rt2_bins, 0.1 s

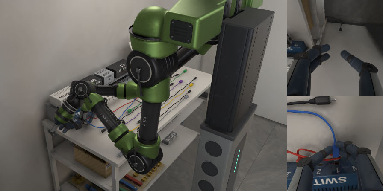R 604 -2 811, 5 3 -100, 2 100 3, 7, tips 0 -13 144, 12 9 146, -12 14 146. L 493 276 971, 43 -1 -90, 1 100 0, 24, tips 0 21 145, 12 -20 147, -12 -20 147. Base. Camera -354 920 1764, 48 -71 -51, -82 -57 3

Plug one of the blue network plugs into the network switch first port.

0 129 128 128 128 123 128 255 128 128 128 128 128 128 128 128 128 128 128 128 128 128 128 206 128 128 128 128 128 128 128 128 128 128 128 128
